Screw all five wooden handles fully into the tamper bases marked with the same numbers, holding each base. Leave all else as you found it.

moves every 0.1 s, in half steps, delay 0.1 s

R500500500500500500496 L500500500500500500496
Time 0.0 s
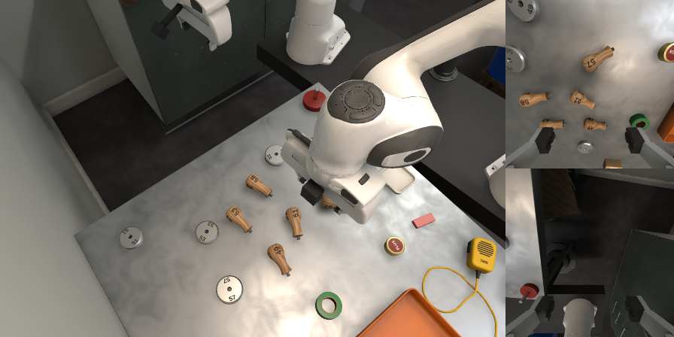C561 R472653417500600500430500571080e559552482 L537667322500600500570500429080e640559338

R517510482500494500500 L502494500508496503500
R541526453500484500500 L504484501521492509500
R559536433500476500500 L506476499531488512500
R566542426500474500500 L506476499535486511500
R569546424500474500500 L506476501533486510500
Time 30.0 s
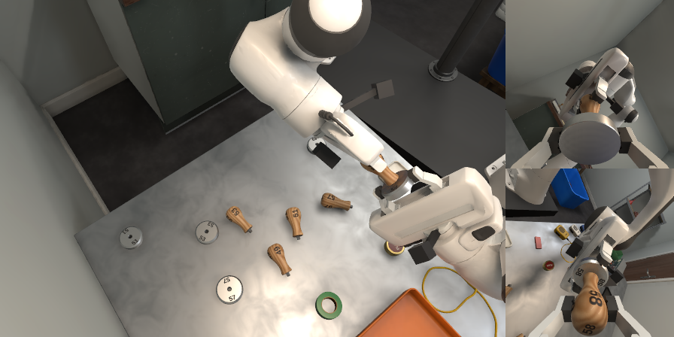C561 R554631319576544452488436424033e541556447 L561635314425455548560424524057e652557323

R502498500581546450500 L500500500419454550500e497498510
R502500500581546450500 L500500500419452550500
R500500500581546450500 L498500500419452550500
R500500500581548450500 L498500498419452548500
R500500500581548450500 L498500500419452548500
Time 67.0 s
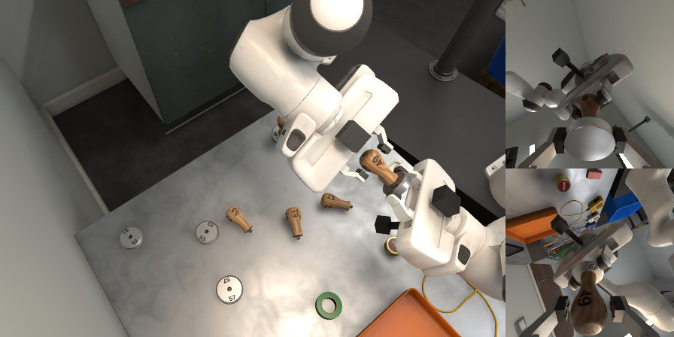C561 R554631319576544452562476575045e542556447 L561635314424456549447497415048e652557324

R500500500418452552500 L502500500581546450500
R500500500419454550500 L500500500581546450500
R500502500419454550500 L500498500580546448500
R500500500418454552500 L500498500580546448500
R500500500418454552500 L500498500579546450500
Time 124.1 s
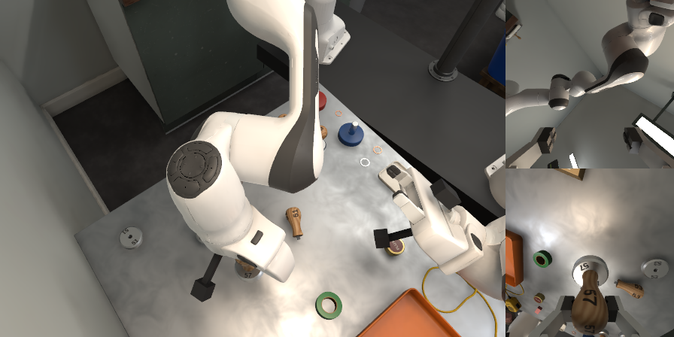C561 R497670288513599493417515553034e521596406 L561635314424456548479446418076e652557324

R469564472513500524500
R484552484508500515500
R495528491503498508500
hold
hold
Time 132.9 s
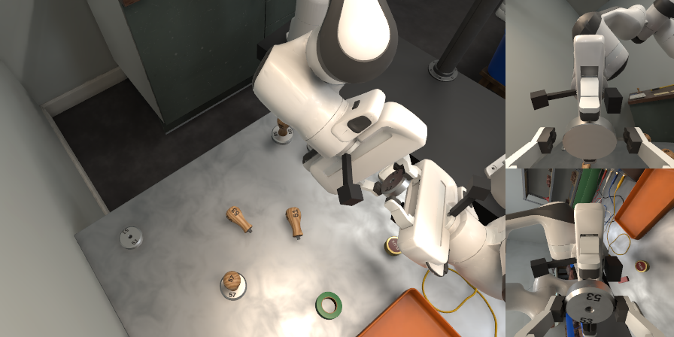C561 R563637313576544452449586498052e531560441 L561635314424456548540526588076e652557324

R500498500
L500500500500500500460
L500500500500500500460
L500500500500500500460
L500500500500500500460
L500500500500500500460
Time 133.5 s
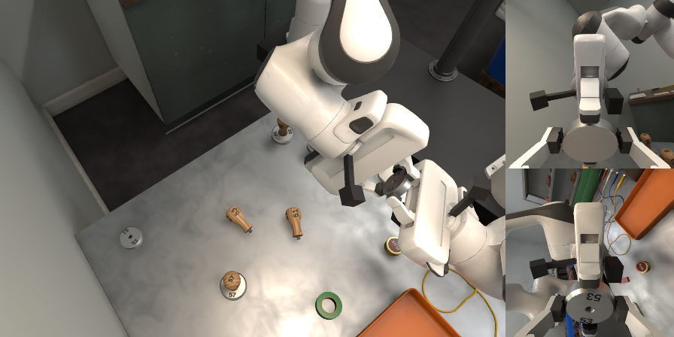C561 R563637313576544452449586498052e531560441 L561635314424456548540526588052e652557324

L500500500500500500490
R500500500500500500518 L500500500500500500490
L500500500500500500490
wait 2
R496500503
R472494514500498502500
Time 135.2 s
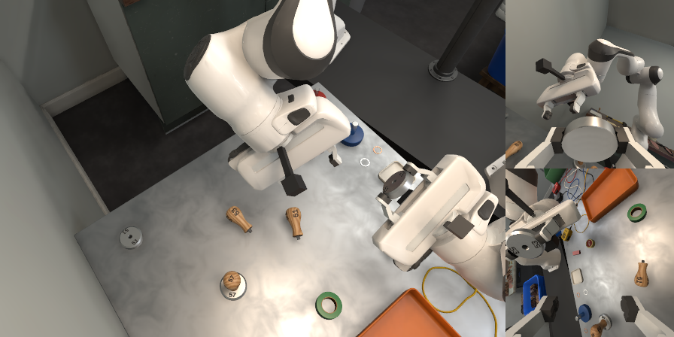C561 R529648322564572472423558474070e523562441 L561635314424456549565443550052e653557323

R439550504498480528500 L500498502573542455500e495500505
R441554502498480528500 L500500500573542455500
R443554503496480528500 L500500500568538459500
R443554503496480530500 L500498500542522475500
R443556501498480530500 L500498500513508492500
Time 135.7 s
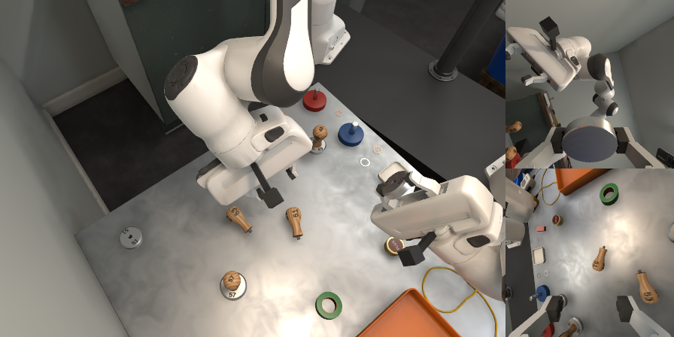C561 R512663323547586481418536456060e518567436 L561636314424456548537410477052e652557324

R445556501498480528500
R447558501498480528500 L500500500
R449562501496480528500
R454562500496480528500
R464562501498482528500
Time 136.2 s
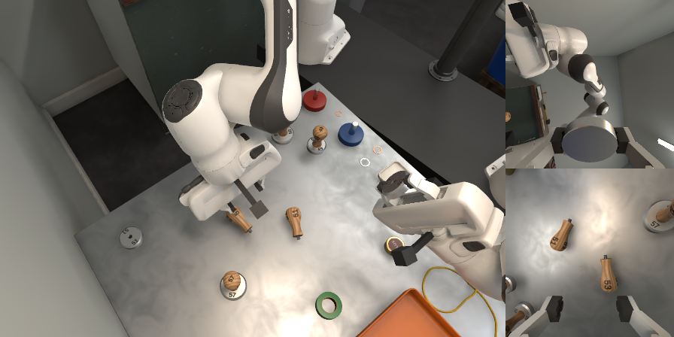C561 R499677324528595487421515440060e514572431 L561636314424456548536410475052e652557323

R476558501497482526500
R488540500498488516500
R492518501499496508500
R498504498
hold
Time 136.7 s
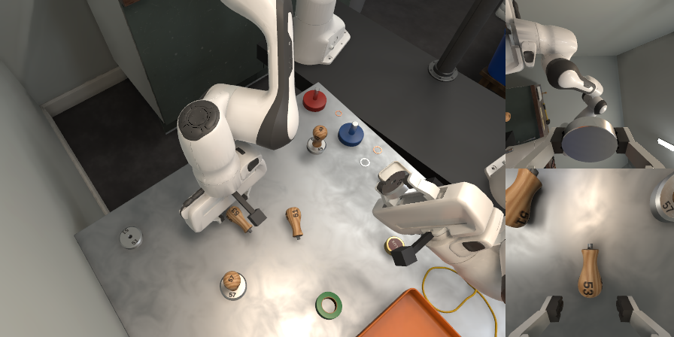C561 R492689324513598488429501430060e513577426 L561636314424456548536410475052e652557323

R500502500
hold
R502504500
R502524498
R504546497
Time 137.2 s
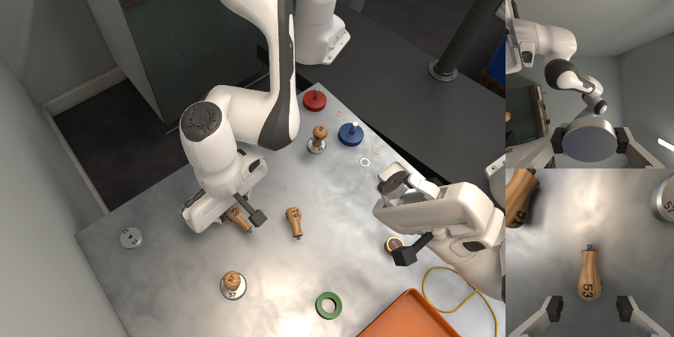C561 R492690324512598488428500430060e513577426 L561636314424456548536410475052e652557323

R504546497500502500500
R504528497500502500460
R503514496500500502460
R500508500500500502460
hold
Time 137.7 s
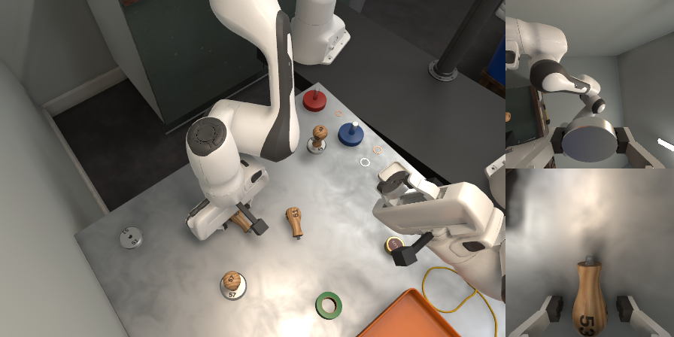C561 R493699323512599488428500431042e512582422 L561636314424456548536410475052e652557323

R500500500500500500460
R500500500500500498490
R500500500500500500490
R500500500500500500490
R502500500
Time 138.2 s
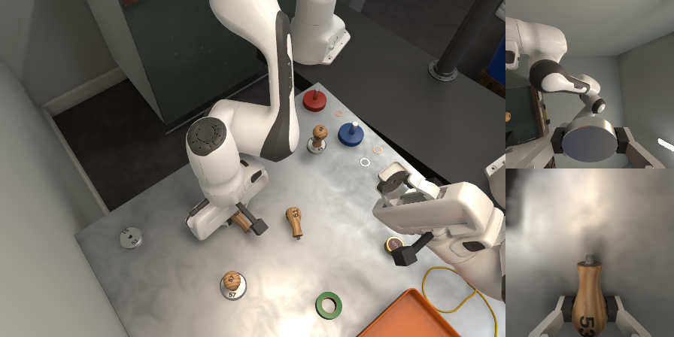C561 R493699323512599488428500431033e512582422 L561636314424456548536410475052e652557323

hold
hold
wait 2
R508464501497498504500
R518428502497494510500
R532404504496490516500
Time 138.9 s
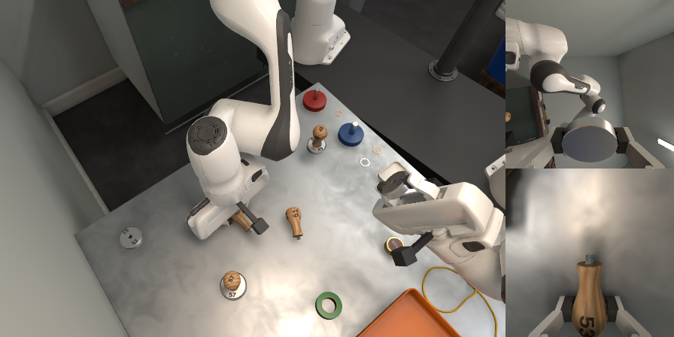C561 R494697323511599487428499430033e512580423 L561636314424456548536410475052e652557323

R543408508496488518500
R547406508495486522500
R552404507495486522500
R554408507495486520500
R555410509495486520500
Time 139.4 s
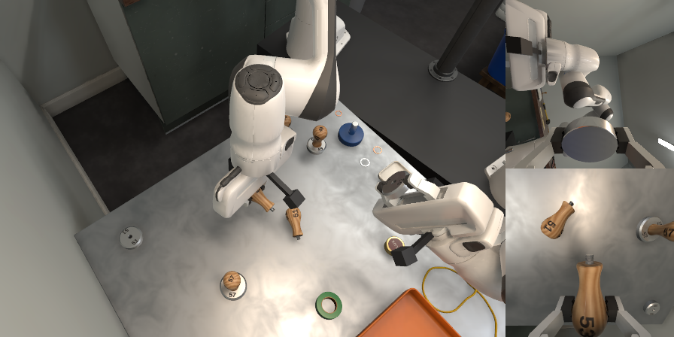C561 R505671325495598482438483423033e527564434 L561636314424456549536410475052e652557323

R557410508495486522500
R559410508493488521500
R559412508493488519500
R562414506495486520500
R566416501495486520500
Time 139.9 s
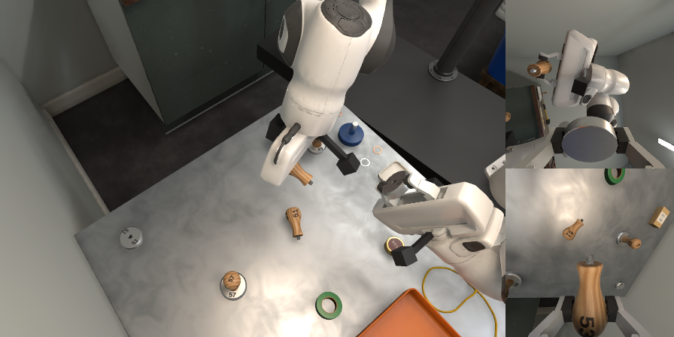C561 R522644327478594474455466418033e545554452 L561636314424456549536410475052e652557323

R571422497495488520500
R570444491495488520500
R567466483496490518500
R544486486497494510500
R521494493497496504500
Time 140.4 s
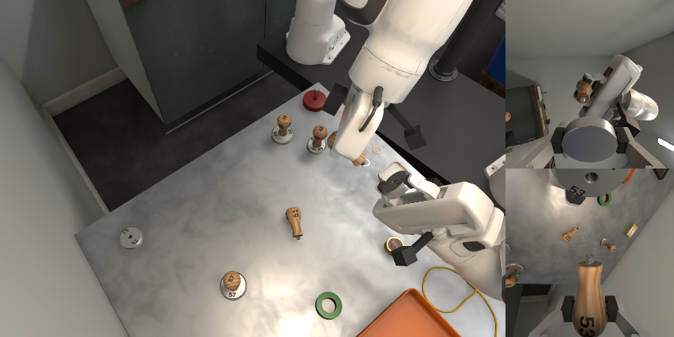C561 R541628325465587467471456415033e550553456 L561636314424456548536410475052e652557323

R504498499
hold
hold
hold
R518510488
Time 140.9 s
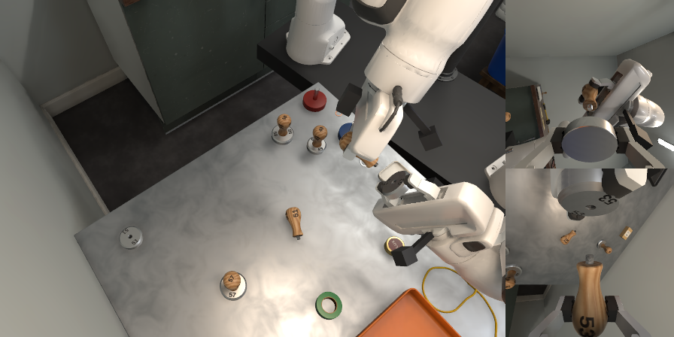C561 R542628325465587466472455415033e550553456 L561636314424456548536410475052e652557323

R533520478
R535522476
R526514483
R518508488
R511508493
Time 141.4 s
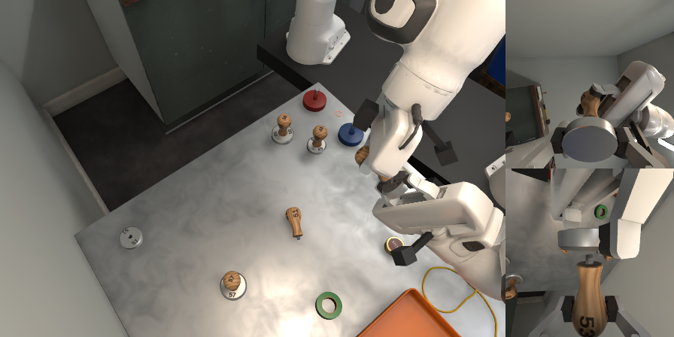C561 R550632320464587466472455415033e548554449 L561636314424456548536410475052e652557323

R506504497
R506502497 L500498500494496503500
L498498500465478522500
R504502499 L498498502434462542500
L497498504420454552500
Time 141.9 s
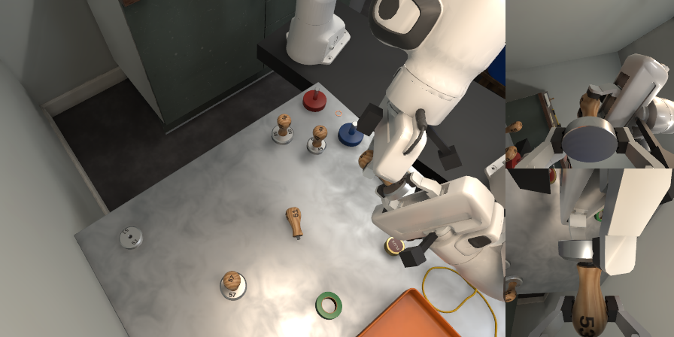C561 R551633319464587466472455415033e548555448 L562636314424456548552415506052e652557324

L497498504418454552500
L497498504418454552500
L497496504416454551500
L496496501418454552500
L497496504418454552500
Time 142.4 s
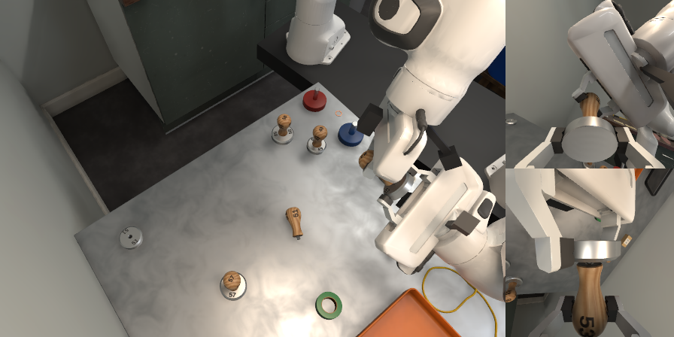C561 R551633319464587466472455415033e548555448 L562636314424456548560483578052e652557324

L498498502418454552500
L497498504418454552500
L496498503418454552500
L496498503419452550500
L498498502419452550500
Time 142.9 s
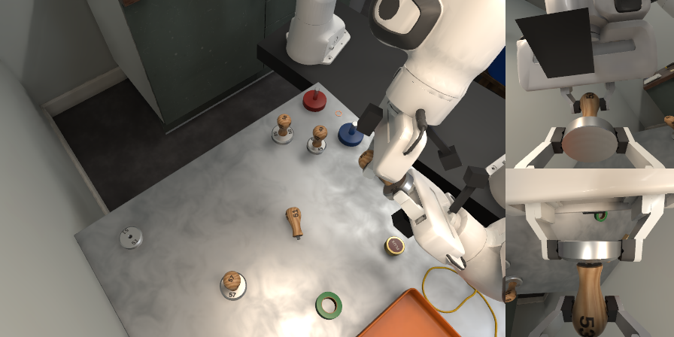C561 R551633319464587466472455415033e548555448 L561636314424456548514561578052e652557324

L498496502418454552500
L498498502418454552500
L497498504418454552500
L497498504418454552500
L498498502418454552500
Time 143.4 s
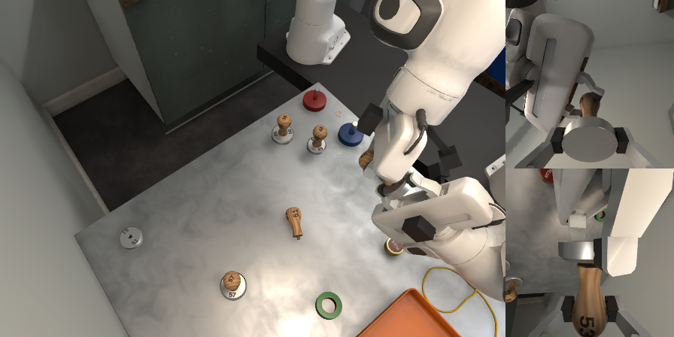C561 R551633319464587466472455415033e548555448 L562636314424456548452588504052e652557324

L498498502418452552500
L498498502418452552500
L498498502418454552500
L498498502418454552500
R500500502 L497498504418452552500
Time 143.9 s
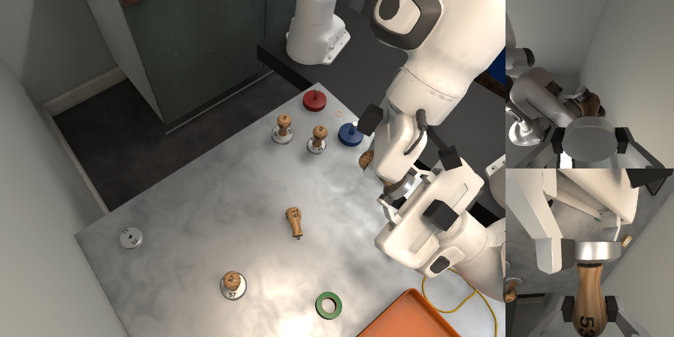C561 R551633319464587466472455415033e548555448 L562636314424456549440517422052e651557324

R498498502 L497498504418452552500
R496496503 L498498502418454552500
R494496503 L498498500425458547500
L500500500456474528500
L500500498487492508500
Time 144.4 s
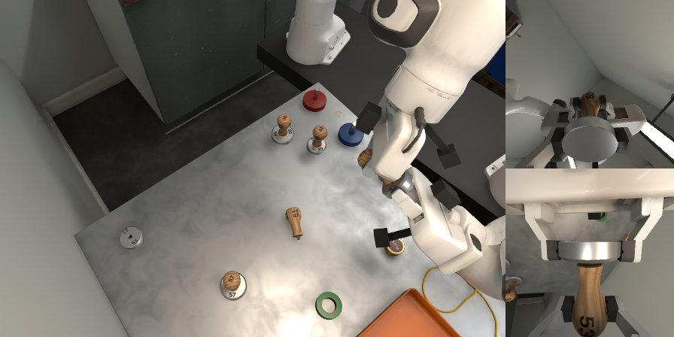C561 R550632320465587465472455415033e548555449 L561635315424456549481444420052e651557325

hold
hold
R500500500
R504502499500500500513
R504502499
hold
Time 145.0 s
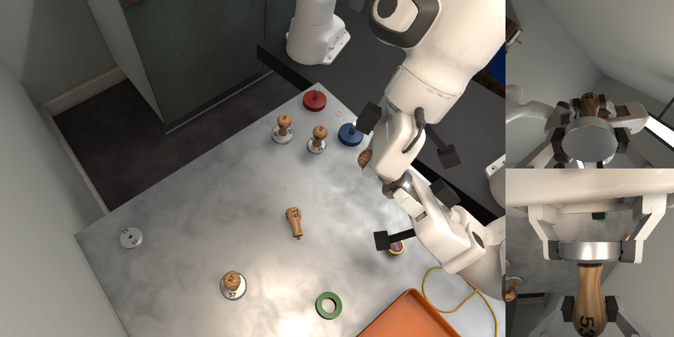C561 R550633319465587465472455415033e548555449 L561636314424456549482442421052e651557324

hold
R500502500500498498500 L500500502506502497500
R502502498496492487500 L500500500535520478500
R502500498491488475500 L500498500566538458500
R502500500490484468500 L500498500579546450500
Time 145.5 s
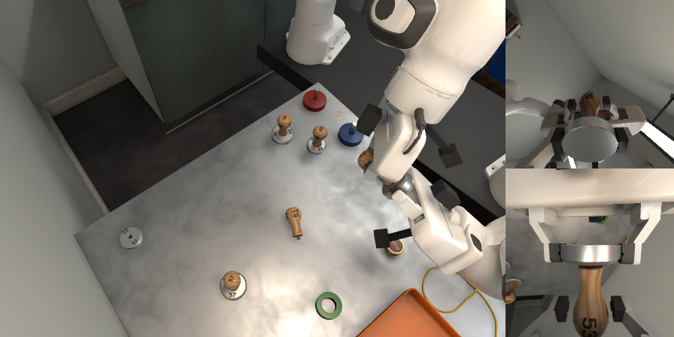C561 R551633319472588462472455415046e548554450 L561636314424456548467461414052e651557324

R504500501490482466500 L500498500581546450500
R502500498490484466500 L500500500579546450500
R502498498488484468500 L500500500580546448500
R502498500488484468500 L500498500582546448500
R502498500490484468500 L500498500581546450500
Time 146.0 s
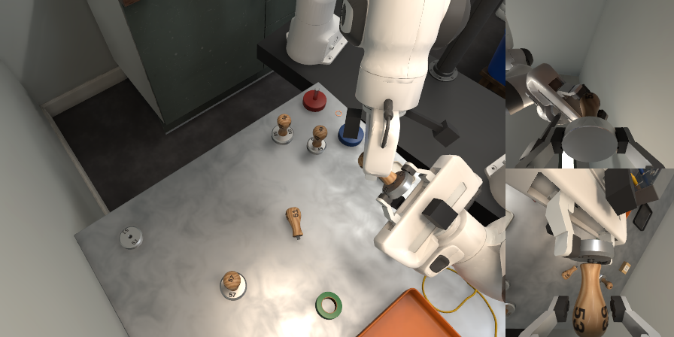C561 R552633319506587452472455415046e549553453 L561636314424457548435551444052e652557324

R504498499490484468500 L500500500579546450500
R504498501490484466500 L500500500579546450500
R504498501490484466500 L500498502581546450500
R502498500490484468500 L500498502582546448500
R504498501490482468500 L500500500580546448500
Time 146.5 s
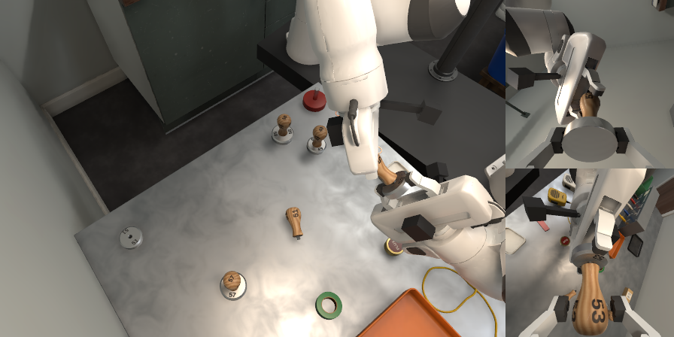C561 R552632319536577447472455415046e548553453 L561636314424456548461590521052e652557324

R502494500490482466500 L500498500579546450500
R502496500490484466500 L498498500581546450500
R502496502490484466500 L500498500581546450500
R502496502490482468500 L500500500579546450500
R500496500488482472500 L500500500579546450500
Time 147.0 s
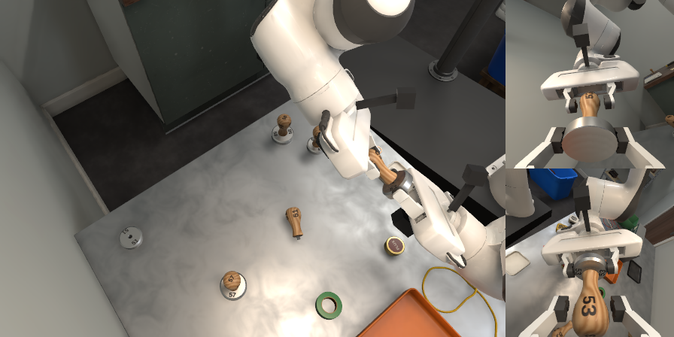C561 R554631319565556448472455415046e544554450 L561635314424456548526547584052e652557324

R500498500479478491500 L500500500581546450500
R500500502466476514500 L500498500581546450500
R500500502461476523500 L500498500581546450500
R500500502460476525500 L500498500580546448500
R498502500460476525500 L500500500580546448500
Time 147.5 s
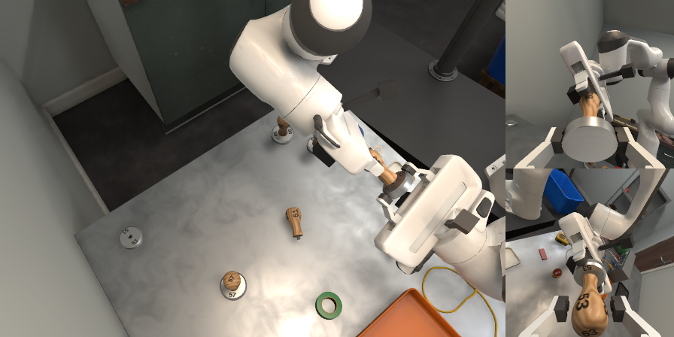C561 R554631319576544452493432427046e540556447 L561636314424456548565450557052e652557324

R500500500460478525500 L500500500579546450500
R500500500463478523500 L500500500577542454500
R500500500467480522481 L500498500568538459500
R500502500478488513500 L500498500544526472500
R500500500489494505500 L500498500520512487500
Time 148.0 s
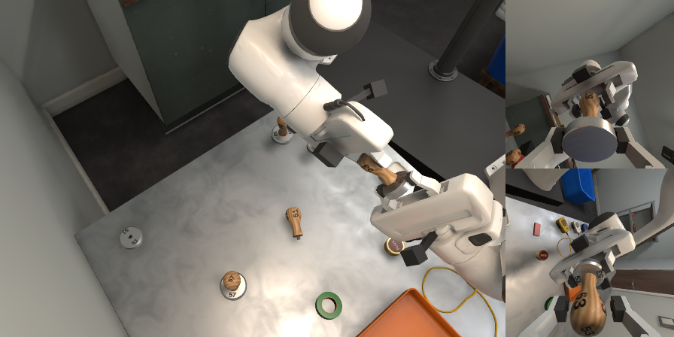C561 R553631319576544452523413457046e540556447 L561636314424456549540410481052e652557323

R500500500498498502500
R500500500506504497500 L500500502496496503500
R502500500535520478500 L500500502465480522500
R502500500566538458500 L500500500434462542500
R500500500581546450500 L498500500421454550500
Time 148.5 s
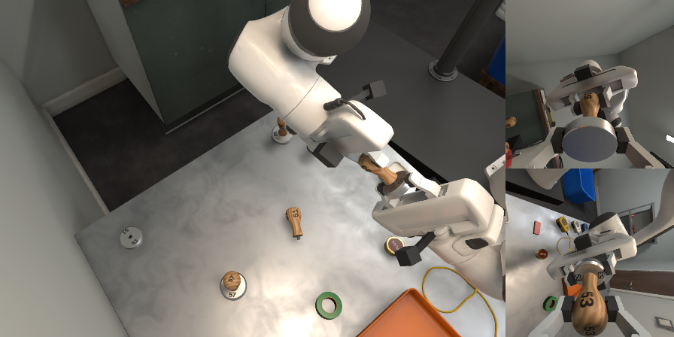C561 R553631319576544452516416448033e540556447 L561636314424456548544411489052e653557323

R500500500584548449490 L498498500418454552500
R502500500581546450500 L498498500418454552500
R502500500581546450500 L500498500419454550500
R502500500582544448500 L500498500421454550500
R502500500582544448500 L500498498418454552500
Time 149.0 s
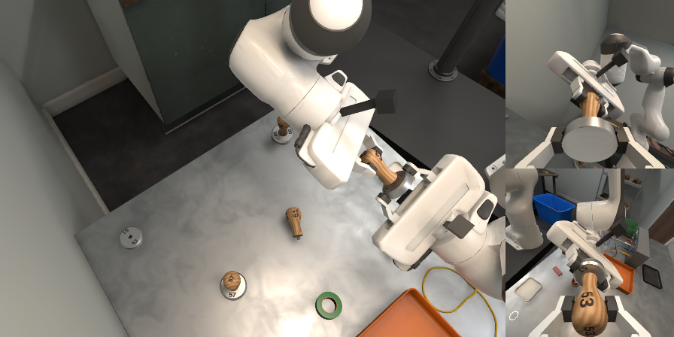C561 R553631319575544451448495415033e540556447 L561636314424456548562474574052e652557324

R502502500581544450500 L498500498418454552500
R502500500581544450500 L498500498419454550500
R502500502582544448500 L498498498421454550500
R504500501582544448500 L500498498419454550500
R504500501582544448500 L500500498418454552500
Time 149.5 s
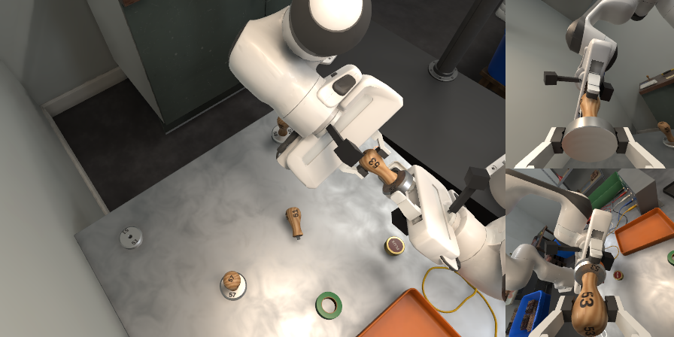C561 R553631319575544451437569465033e540556447 L561636314424456548520555581052e652557324

R504498501582546448500 L498500500420454552500
R502498500582546448500 L498500500421452550500
R502498500580546448500 L500500500419452550500
R502500500581546450500 L498502500419454550500
R500500500581544450500 L498502500419454548500
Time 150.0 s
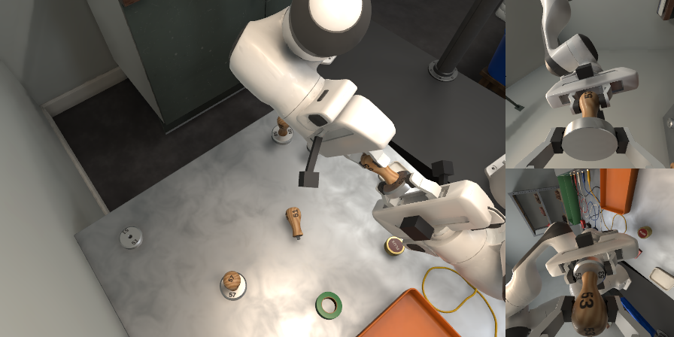C561 R554631319576543451492581558033e540556447 L561635314425455548450587504052e651557323

R502498500581544450500 L498500500419452548500
R502498500581546450500 L498500500417452547500
R502498500581546450500 L498500500419452548500
R504498501581544450500 L500500498421452548500
R504500501577542452500 L500500500423456548500
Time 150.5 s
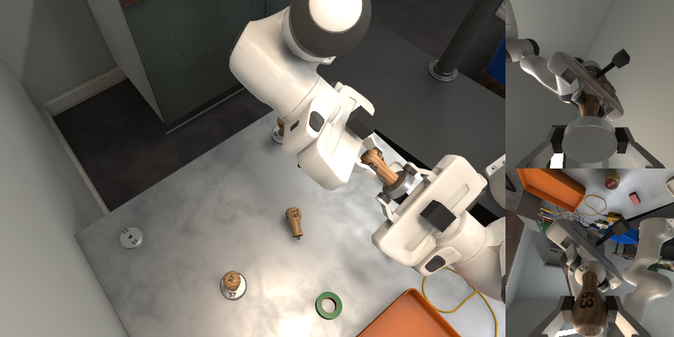C561 R554631319575544451552506585033e540556447 L561635314424456548438526426052e652557324

R502500500568538457512 L498500500432462543500
R500500500544524472500 L498500500456476528500
R500498500520508487500 L500498502478490513500
R502500500507500495500
hold
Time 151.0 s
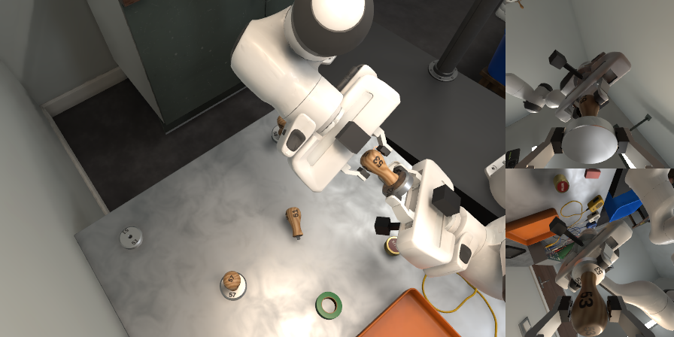C561 R554631319575544451565456562045e541556447 L561636314424456548459475412052e652557324

R498500500
hold
L500500500
hold
hold
hold
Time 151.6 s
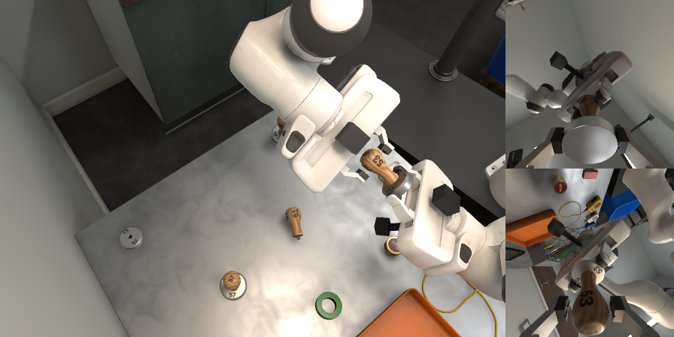C561 R554631319576544452565456562045e540556447 L561636314424456549459475413052e652557324

R500500500465480522500 L500498500535520478500
R500500500429460545500 L500498500571540455500
R500500500416454551500 L500500500582546448500
R500500500416454551500 L500500500579546450500
R500500500418454552500 L498500500579546450500
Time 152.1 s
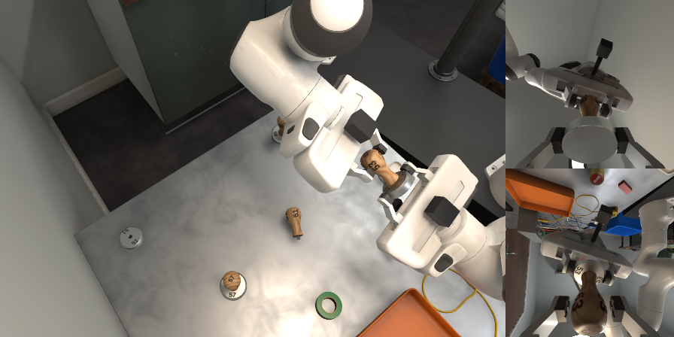C561 R554631319576544451543523587045e540556447 L561636314424456549435542437052e652557324

R502500500419452550500 L500498500580546448500
R502500500419452550500 L500498500582546448500
R500502500420454552500 L500498500581546450500
R500500500420456552500 L500500500579546450500
R500500500419454550500 L500500500579546450500
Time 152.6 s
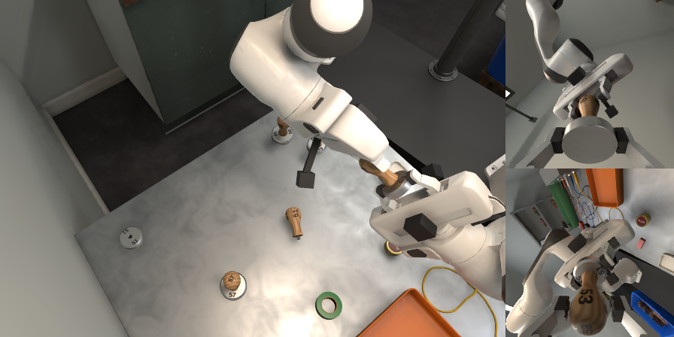C561 R554631319576544452478587545045e540556447 L561636314424456549461590520052e652557324

R500500502419454550500 L500498500582546448500
R498500500419454550500 L500498500582546448500
R500498500418454552500 L500498500579546450500
R498500500418454552500 L498500500579546450500
R500500502419454550500 L500500502581546450500
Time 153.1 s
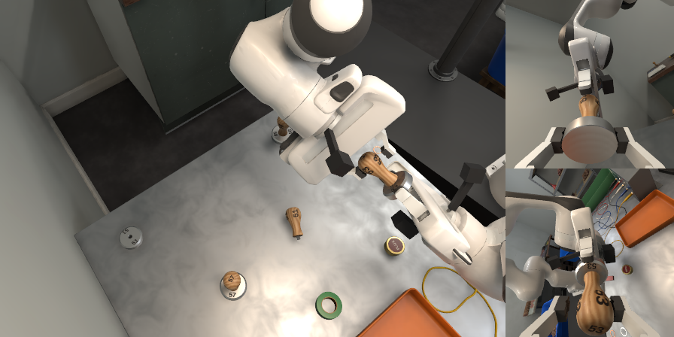C561 R554631319576544452437570465045e540556447 L561636314424457549520556581052e652557324

R500500500421454550500 L500498500581546450500
R500502500421454550500 L500500500582546448500
R500500500419454550500 L500498500580546448500
R500500500419454550500 L500498500579546450500
R500500500419454550500 L500500500581546450500
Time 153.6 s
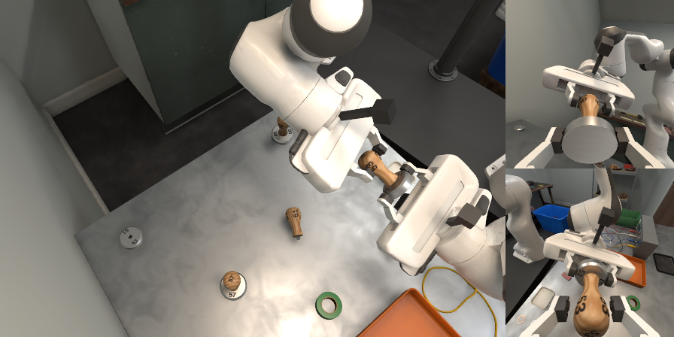C561 R554631319576544452458477412045e540556447 L561635314424457549565458564052e653557323

R500500500419454550500 L500500500581546450500
R500500500419456550500 L500498502579546450500
R500500500423458548500 L500498500575544452500
R502500500432460543482 L500500500568538457500
R500500500456474526500 L500500500544524472500
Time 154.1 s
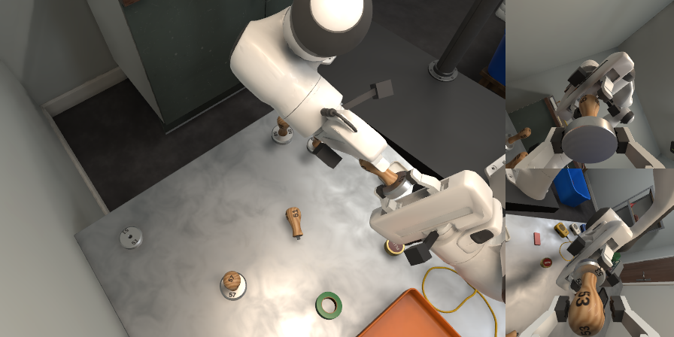C561 R554631319576544452518415451045e540556447 L561636314424456549542410485052e653557323

R500500500480488511500 L500500500520510489500
L500498500506502497500
R500500500506504497500 L500498500496498503500
R502498500535520478500 L500500502465480522500
R502498500566538458500 L500500502434462542500
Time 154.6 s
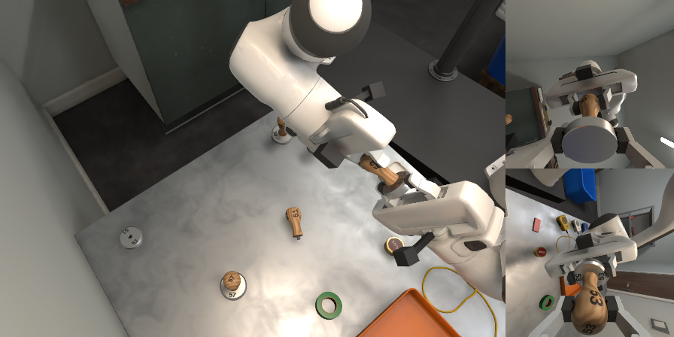C561 R554631319576544452515416448033e540556447 L561635314424455548545411488052e652557323

R502500500581546450500 L498502502421454548500
R502500498584546449490 L498500500419454548500
R502498498581546450500 L498500498417452549500
R502498500581546450500 L498500500417452549500
R504498501581546450500 L498500500419452550500
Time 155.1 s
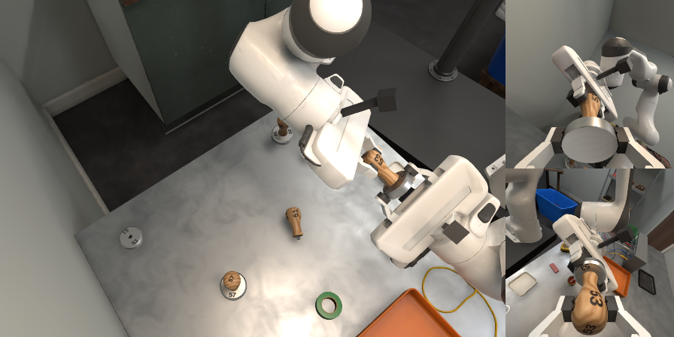C561 R554631319576544452453486413033e540556447 L561635314425456549564466569052e652557323

R504498501580546448500 L498500498421452550500
R502500500580546448500 L498500498421454550500
R502500500581546450500 L498498500419452550500
R502500500581546450500 L498498500419452550500
R502500500582546448500 L500498500419454550500
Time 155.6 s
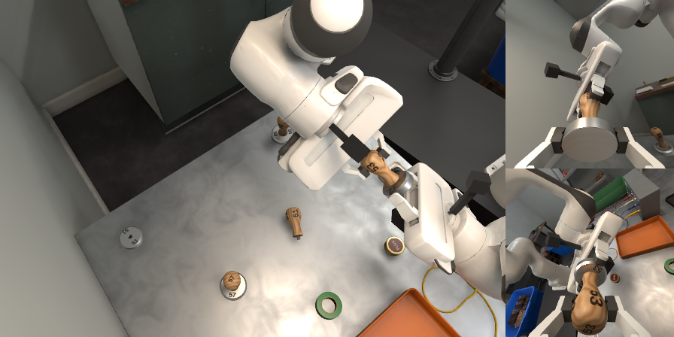C561 R554631319575544451435563456033e540556447 L561636314424456548526547584052e652557323

R502500500582544448500 L498500500419454550500
R502500500582544448500 L498500500419454550500
R502500500581546450500 L498500500419454550500e495500507
R500500498581546450500 L500500502419454550500
R500500500581546450500 L500500502419454550500
